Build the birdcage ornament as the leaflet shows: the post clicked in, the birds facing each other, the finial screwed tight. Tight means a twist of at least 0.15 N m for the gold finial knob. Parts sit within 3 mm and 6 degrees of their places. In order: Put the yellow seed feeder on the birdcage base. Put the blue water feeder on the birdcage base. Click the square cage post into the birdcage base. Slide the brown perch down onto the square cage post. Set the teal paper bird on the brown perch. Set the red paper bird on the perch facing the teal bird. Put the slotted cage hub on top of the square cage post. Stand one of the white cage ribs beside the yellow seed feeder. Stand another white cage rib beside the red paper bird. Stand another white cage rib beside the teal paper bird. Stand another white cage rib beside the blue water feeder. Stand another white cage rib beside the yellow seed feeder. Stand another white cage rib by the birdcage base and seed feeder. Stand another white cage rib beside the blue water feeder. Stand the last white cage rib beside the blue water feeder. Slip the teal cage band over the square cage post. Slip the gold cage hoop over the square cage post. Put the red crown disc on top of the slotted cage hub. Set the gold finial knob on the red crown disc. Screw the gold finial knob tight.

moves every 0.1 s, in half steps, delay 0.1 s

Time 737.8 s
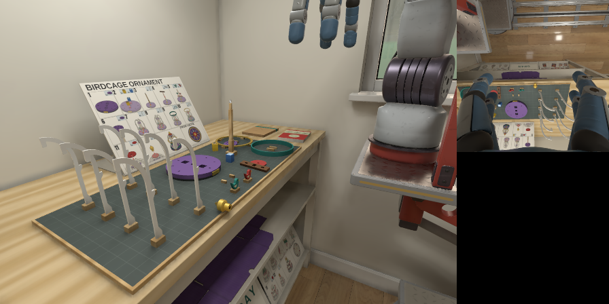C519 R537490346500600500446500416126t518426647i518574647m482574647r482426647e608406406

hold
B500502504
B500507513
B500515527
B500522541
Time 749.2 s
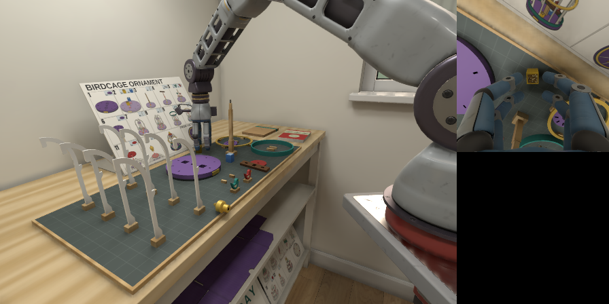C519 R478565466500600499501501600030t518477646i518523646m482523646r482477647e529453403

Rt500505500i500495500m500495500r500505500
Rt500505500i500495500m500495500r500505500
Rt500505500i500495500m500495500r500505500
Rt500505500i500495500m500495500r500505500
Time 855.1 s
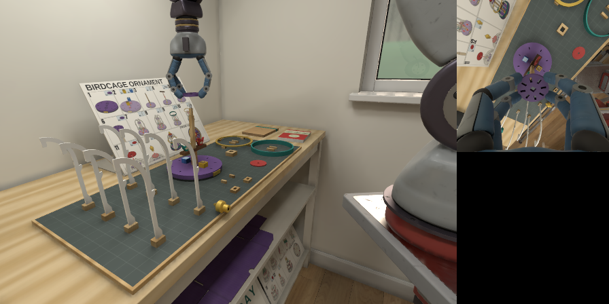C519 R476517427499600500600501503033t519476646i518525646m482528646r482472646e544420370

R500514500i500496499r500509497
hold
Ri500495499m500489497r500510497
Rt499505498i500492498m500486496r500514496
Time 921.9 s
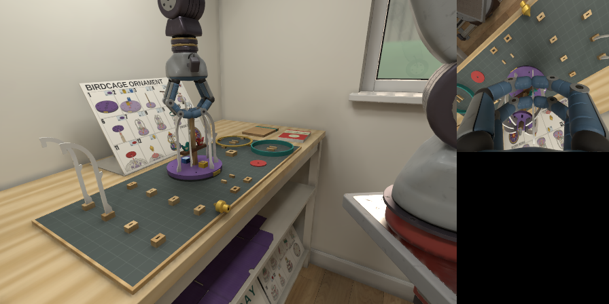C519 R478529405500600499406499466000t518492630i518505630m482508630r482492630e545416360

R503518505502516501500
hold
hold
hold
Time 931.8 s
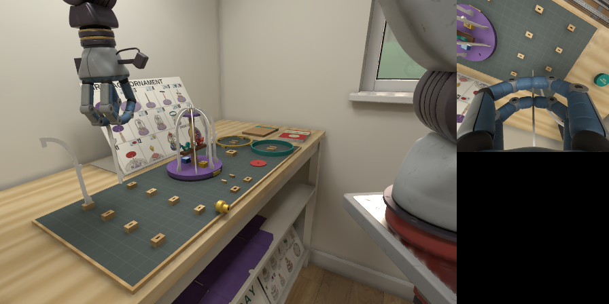C519 R444527379503600499479500402000t518494628i518504628m482507630r482493630e525426353

R518500562502606501500t500497501i500502501m500497499r500503499
R518500562501606503500t500497501i500503501m500498499r500502499
R518500562501606503500
R521500561502606501500t500502498i500497497m500493495r500507495
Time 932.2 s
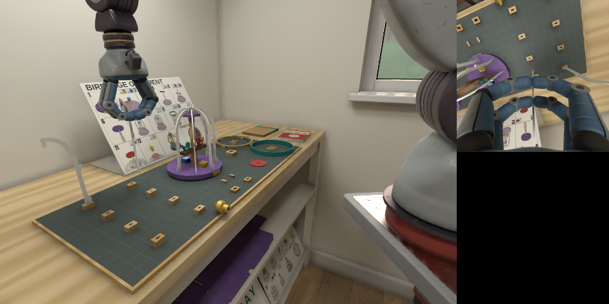C519 R448527392501600498418500443000t518491629i518506629m482508631r482493630e526426359

R521500561503606499500t500510493i500485489m500482487r500518487
R518500562503606499500t500516488i500477481m500474479r500526479
R518500562502608501500t500514491i500481485m500475481r500525481
R518500562502608501500t500509494i500486490m500480486r500520486
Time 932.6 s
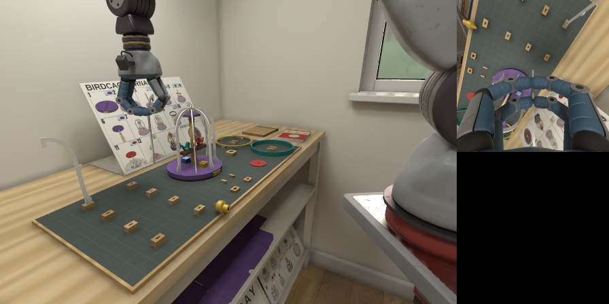C519 R452527405500600499401500516000t519494627i518504627m482507630r482493630e528426365

R519502560502606501500t500504497i500491494m500485490r500515490
R517508553501602498500t500500499i500497498m500491495r500509495
R513514544501596498500t500496502i500503502m500497499r500503499
R507524530501580498500t500496502i500505502m500498499r500502499
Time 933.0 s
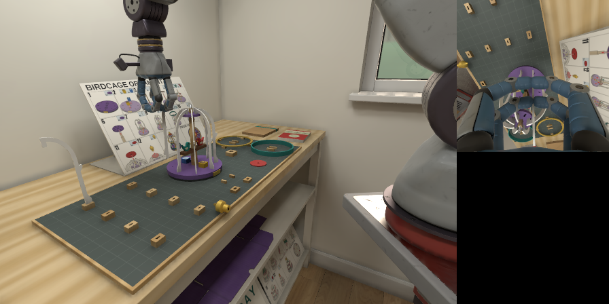C519 R455528417500600499439500579000t519493627i518504627m482507630r482493630e529428370

R505528518502560501500
R501526509502534501500t500502499i500497498m500493496r500507496
R501518503500514500500t500511493i500485489m500482487r500518487
R500508500500504500500t500517488i500476481m500474479r500526479
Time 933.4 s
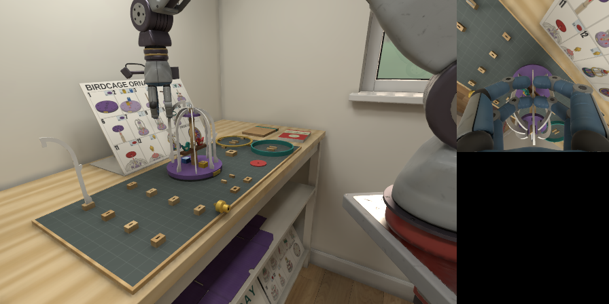C519 R456533422500600500479500598002t519490629i518508629m482508630r482493630e528430373

R500502500t500515489m500474478r500526478
Rt500510493i500484488m500478483r500522483
Rt500506496i500489493m500482488r500517488
Rt499502499i500494497m500488493r500512493
R501500498500502500500t499498502i500500501m500494497r500506497
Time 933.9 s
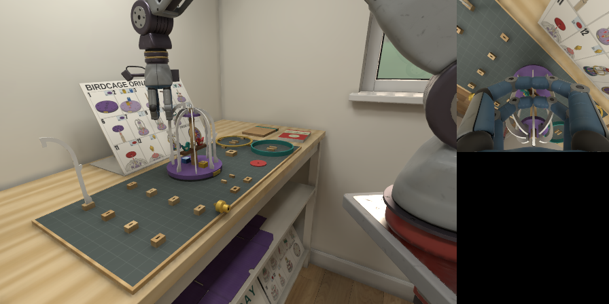C519 R456534422500600500481500598000t519494627i518505627m482507630r482493630e528431373

R503502499t500495503i500505503m500498499r500502499
R503504499500502500500i500505502
R500506500500502500500t500498500i500503501
R498506499t500507495i500490493m500486491r500514491
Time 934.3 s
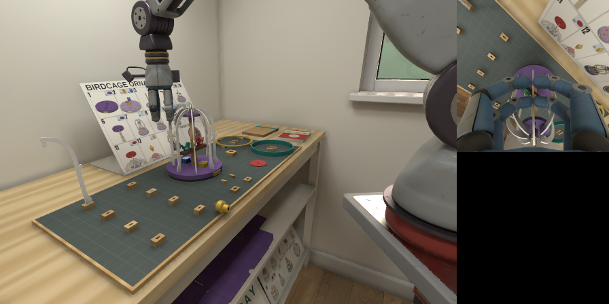C519 R457535422500600500482500598004t519489630i518509629m482508631r482492631e528431373

R500508500t500515489i500479484m500477482r500523482
R500506500t500517488i500476481m500474478r500526478
Rt500512493i500482487m500476481r500524481
R500504500t500508495i500487491m500480486r500519486
Rt500504498i500492495m500486491r500514491
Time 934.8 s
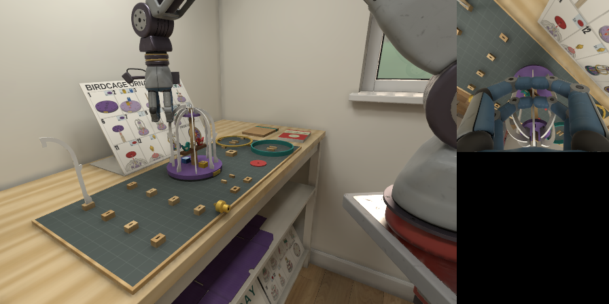C519 R457536422500600500483500598000t519493627i518504627m482507630r482493630e527431374

Rt500499500i500498499m500491495r500509495
R500500500t500495502i500505502m500498499r500502499
R500494500
R500492500i500504502
Rt500507496i500490494m500486491r500514491
R500498500t500515491i500479485m500477483r500523483
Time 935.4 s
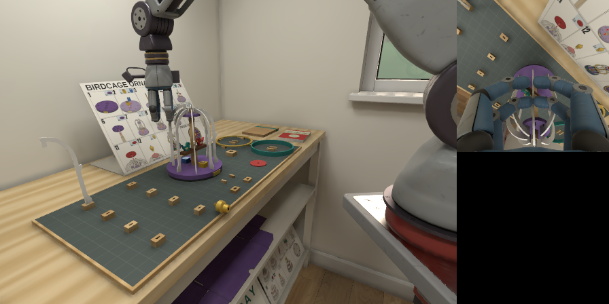C519 R457535422500600500483500598003t519489629i518508629m482508630r482492630e528431373

Rt500517488i500476481m500474478r500526478
Rt500512492i500482486m500476481r500524481
Rt499508495i500487491m500480486r500519486
R500500500500498500500t499504498i500492495m500486491r500514491
R500500500500494500500t500499500i500498499m500491495r500509495
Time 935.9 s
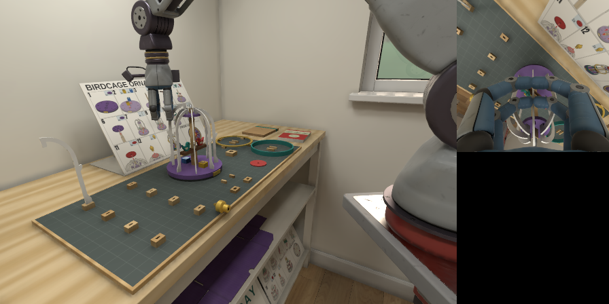C519 R457534422500600500483500598000t519494627i518504627m482507630r482493630e528431373

R500500500500494500500t500495502i500505502m500498499r500502499
R500502500500496500500
R500506500i500504502
R500508500t500506497i500492496m500488493r500512493
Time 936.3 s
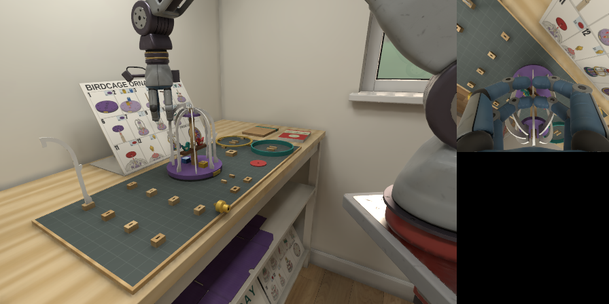C519 R457535422500600500479500598003t518489629i518508628m482508630r482492630e528431373

R500508500t500514492i500481487m500479485r500521485
Rt500518488i500476481m500474478r500526478
Rt500513491i500481485m500475480r500525480
Rt500508495i500486490m500479486r500520486
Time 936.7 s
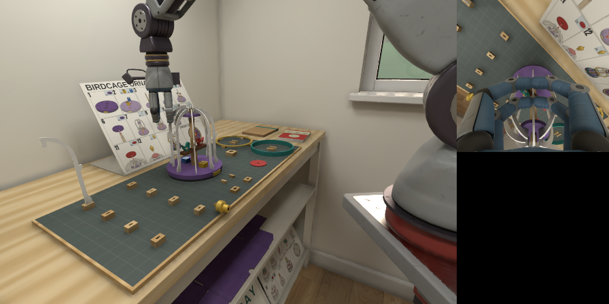C519 R457536422500600500479500598000t518494627i518505627m482507630r482493630e527431374

Rt500504497i500491494m500485490r500515490
R498502499t500500499i500497498m500490494r500510494
R498506499t500496502i500503502m500496498r500504498
R498510499t500495502i500505502m500498499r500502499
R500512500
R501510498t500505498i500493496m500489493r500512493
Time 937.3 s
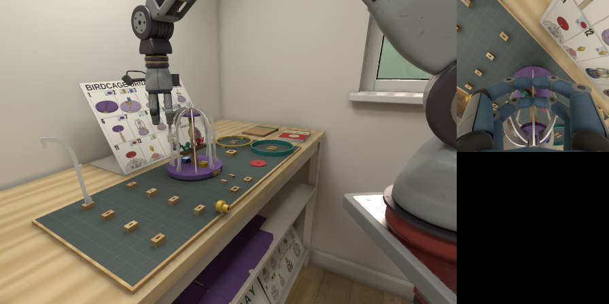C519 R456537422500600500479500598002t518489629i518507628m482508630r482492630e527431374

Rt500514492i500481487m500479485r500521485
R500504500t500518488i500476481m500474479r500526479
Rt500513490i500481485m500475480r500525480
Rt500508495i500486490m500479486r500520486
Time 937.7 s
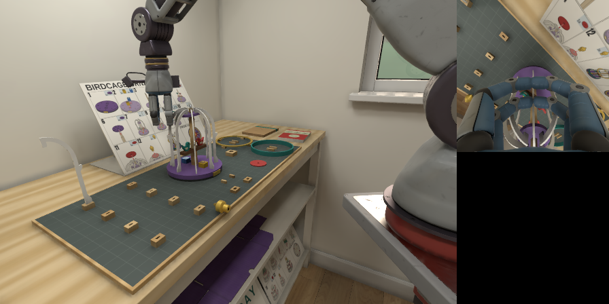C519 R456538422500600500479500598000t518494627i518505627m482508629r482493629e526432374

R502502501t501504497i500491494m500484490r500515490
R502496501t501500500i500497498m500490495r500510495
R500490500t500496502i500503502m500496499r500504499
Rt500495502i500505502m500497499r500502499
R500496500
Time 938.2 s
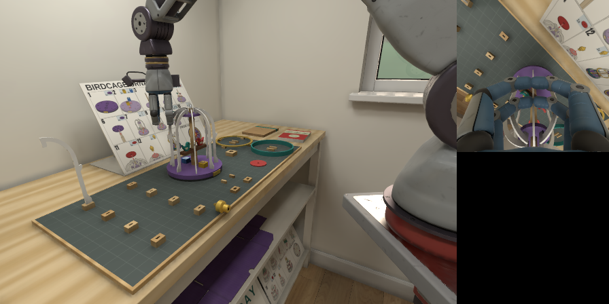C519 R457537422500600500479500598000t519492628i518505627m482508630r482493630e527431374

Rt500502499i500497499m500493496r500507496
Rt500511493i500485490m500483487r500518487
Rt500518488i500476482m500474479r500526479
R500502500m500474478r500526478
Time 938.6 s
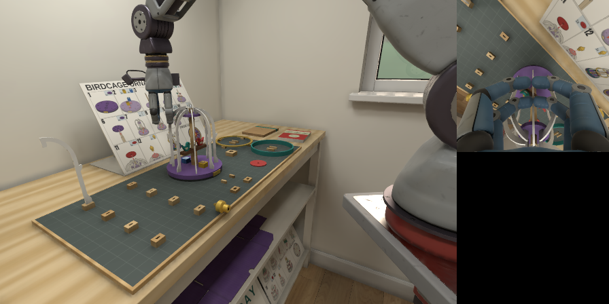C519 R457537422500600500479500598000t518492627i518504627m482507630r482493630e527431374

R500504500t500510493i500484488m500478483r500522483
R500506500t500506496i500489492m500483488r500518488
R500508500t500502499i500495497m500488493r500512493
R500508500t500498501i500501500m500494497r500506497
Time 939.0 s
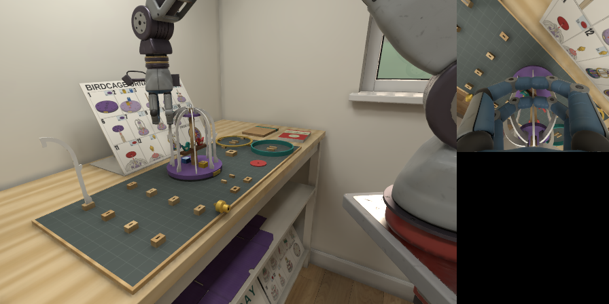C519 R457537422500600500479500598000t518494627i518504627m482507630r482493630e527431374

Rt500495502i500505502m500498499r500502499
Rt500496502
Rt500500499i500499499m500493496r500507496
Rt500510494i500486491m500483489r500517489
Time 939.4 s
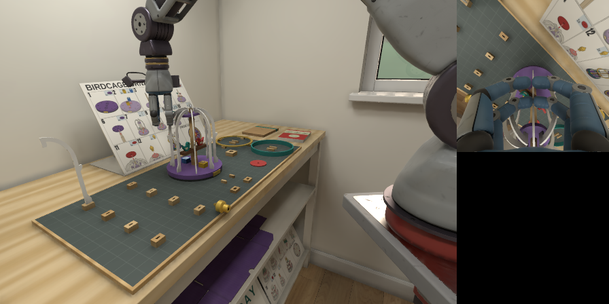C519 R456538422500600500479500598003t518489629i518508628m482508630r482493630e526432374

Rt500517488i500477482m500474480r500525480
Ri500480484m500474479r500526479
R500500500t500510494i500484488m500477483r500523483
R500494500t500506496i500489492m500482488r500519488
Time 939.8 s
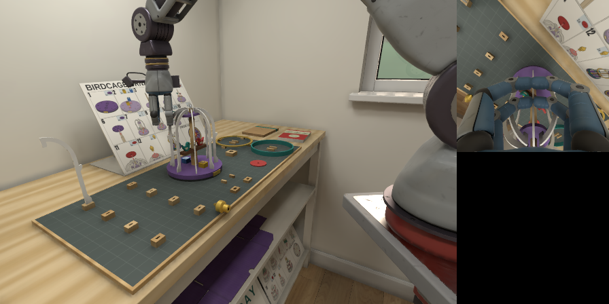C519 R456538422500600500479500598000t519494626i518504626m482507629r482493629e526432374

R500490500t500502498i500494496m500487492r500513492
R500490500t500498501i500500501m500493496r500507496
Rt500495503i500505503m500498499r500502499
hold
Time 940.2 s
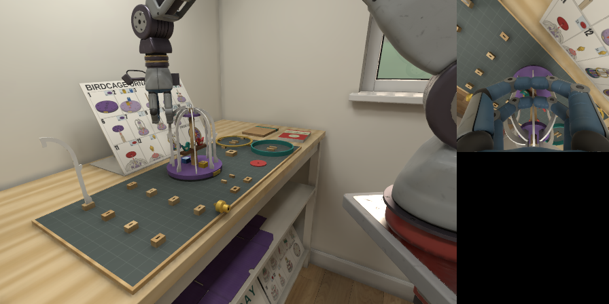C519 R457536422500600500479500598000t519492627i518505627m482507630r482493630e527431374

hold
R498502499t500507495i500490493m500486491r500514491
R498506499500502500500t500515490i500479484m500477483r500523483
R498510499t500517488i500477481m500474478r500526478
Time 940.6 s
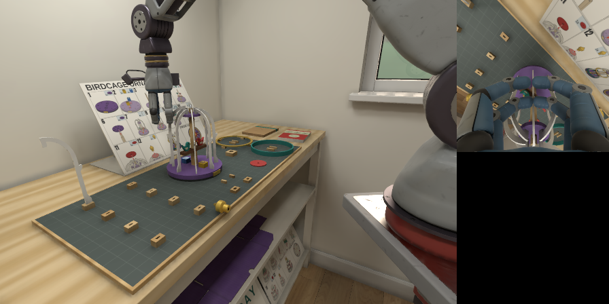C519 R456537422500600500479500598000t519492627i518505626m482507630r482493630e527431374

R500510500t500512493i500482487m500475481r500524481
Rt500508496i500487491m500480486r500520486
R500502500t500504498i500492495m500485491r500515491
Rt500499500i500498499m500491495r500509495
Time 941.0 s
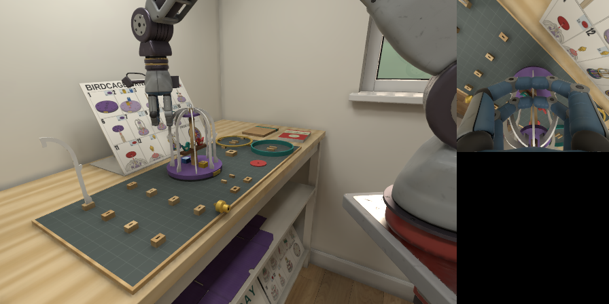C519 R456538421500600500480500598000t519494627i518504627m482507630r482493630e526432374

Rt500495502i500504502m500497498r500503498
Rt500495502i500505502m500498499r500502499
Rt500495502i500507502m500500499r500500499
Rt500494502i500509502m500504500r500496500
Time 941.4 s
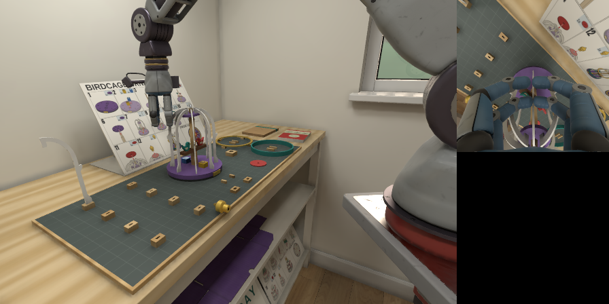C519 R456538421500600500480500598003t519489629i518508628m482508630r482492630e526432374

Rt500494501i500509502m500507500r500493500
Rt500496501r500493501
Ri500503501
Rt500500501r500498500
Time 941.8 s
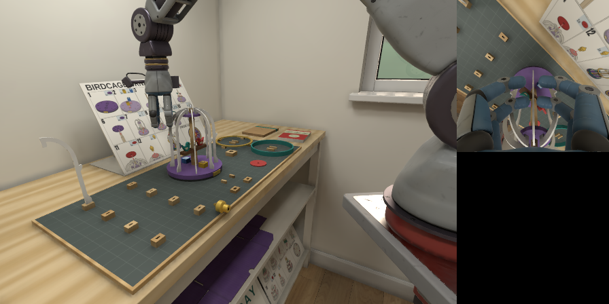C519 R456538421500600500480500598018t519483630i518517630m482514630r482486631e526432374

Rt500501500i500499500
hold
Rt500501500
Rt500501500i500499500
R498498499
R494492498t500501500i500499500
R489484496
R479470493500492500500
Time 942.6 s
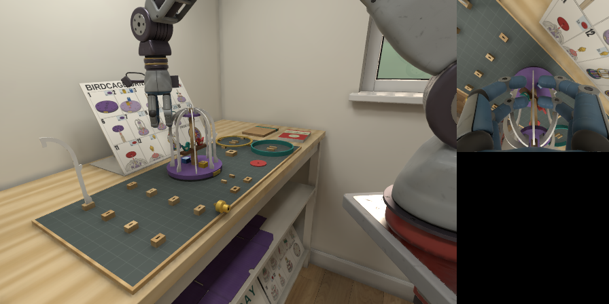C519 R456538421500600500480500598015t519484631i518516630m482515630r482485630e526432374

R470458489500480500500
R467458479500458500500
R467468471500436500500
R470482463499414502500
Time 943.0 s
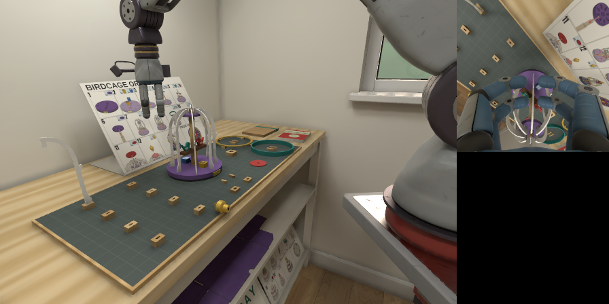C519 R450530419500600500466500594015t519485631i518515630m482515630r482485630e525432372

R473492460497398501500
R474496456497390501500
R474498456498390499500
R474496456500390500500
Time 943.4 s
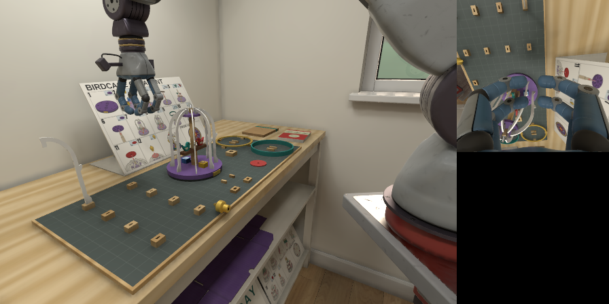C519 R444528411499600499414500551015t519485631i518515630m482515630r482485630e523432368

R473498458498390499500
R474496456497390501500
R474498456498390499500
R474496456498390499500
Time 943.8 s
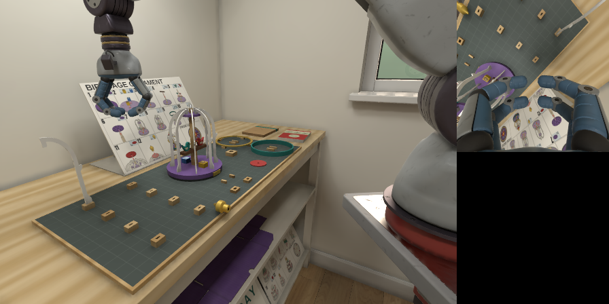C519 R439527402501600498403500475015t519485631i518515630m482515630r482485630e520433365

R473500458498390499500
R474498456498390499500
R474498456499390497500
R474498456499390497500
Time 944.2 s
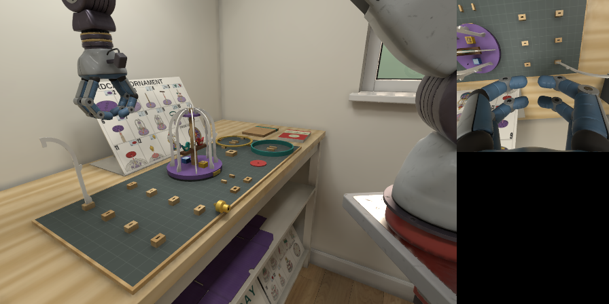C519 R434526393503600499449500414015t519485631i518515630m482515630r482485630e516434361

R474498456498390499500
R474496456500388500500
R474496456501390498500
R477498459501398498500
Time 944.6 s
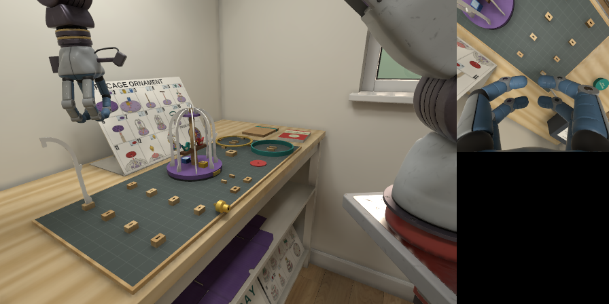C519 R428526383504600501526500403015t519485631i518515630m482515630r482485630e513436356

R478500464501410498500
R485498474500432500500
R489500482500456500500
R496498492500478500500
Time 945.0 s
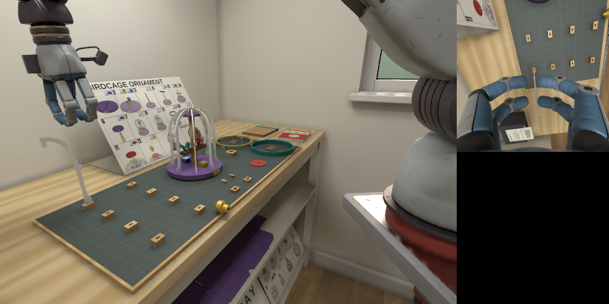C519 R424526376504600504581500441015t519485631i518515630m482515630r482485630e511437352

hold
hold
R502508501
R503518499499500502500
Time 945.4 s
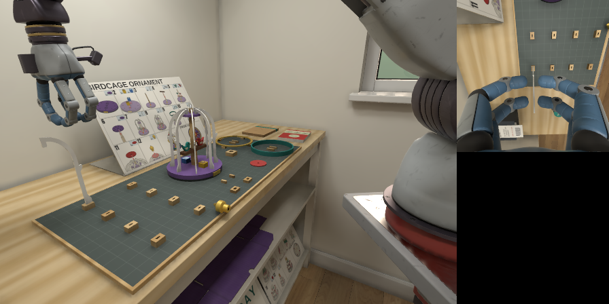C519 R423525375503600505584500446015t519485631i518515630m482515630r482485630e510437351

R503536499
R502546501
R502552501
R502544501t500501500i500499500m500499500r500502500
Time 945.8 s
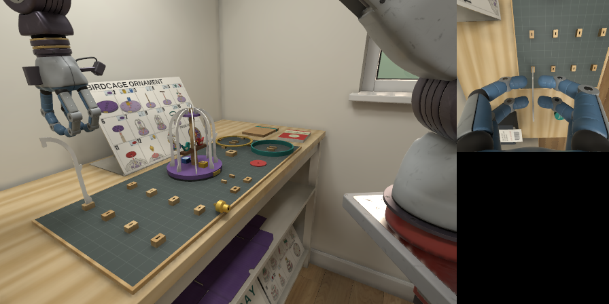C519 R424533375503600504584500446015t519485631i518515630m482515630r482485630e509439352

R500532500t500505500i500495500m500495500r500505500
R500518500
R500506500t500504500i500495500m500495500r500505500
R500502500t500504500i500495500m500495500r500505500
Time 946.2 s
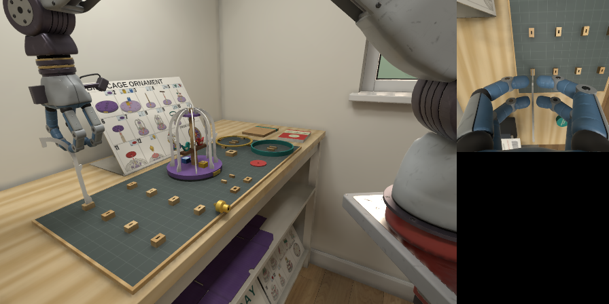C519 R424539375503600504584500446007t519489631i518512630m482512630r482488631e508440352

Ri500495500m500495500r500505500
Rt500504500i500495500m500495500r500505500
Rt500504500i500496500m500501500r500500499
R500496500t500501498i500497498m500496497r500504497
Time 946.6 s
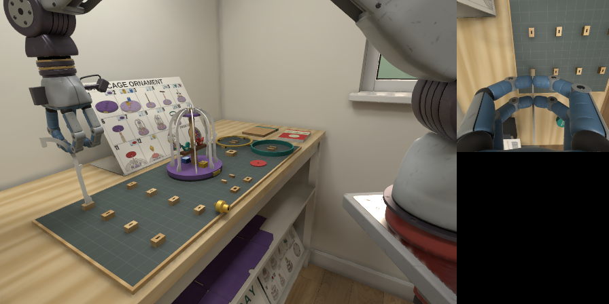C519 R424539375503600504584500446000t519493631i518507631m482508631r482492632e508440352

R499488502500502500500t500502497i500495496m500493496r500507496
R501476504500510500500t500500498i500498498m500496498r500504498
R503466511499522502500
R507458523499544502500
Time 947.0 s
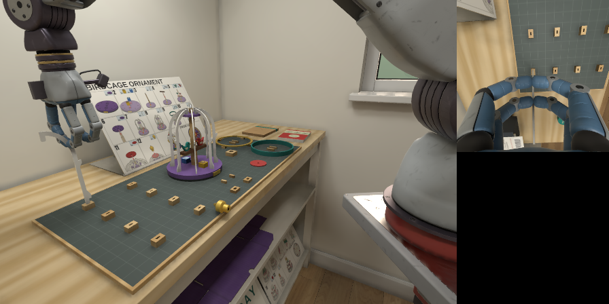C519 R424536376503600504581500442000t519493630i518506630m482508631r482493631e509439352

R512452535500566500500
R513448546500586500500
R514446550500598500500
R514448555500606500500
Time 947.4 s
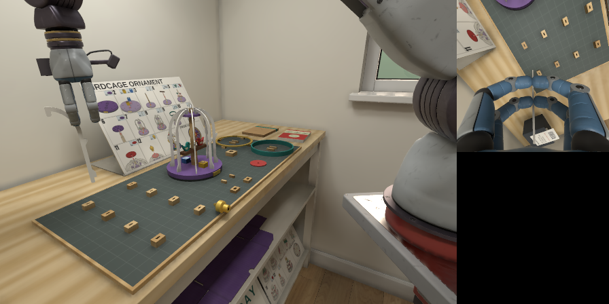C519 R426526383503600502543501410000t519492630i518506630m482508631r482493631e512437355

R515448553500608500500
R516448555500608500500
R516448555499606502500
R518450556499606502500
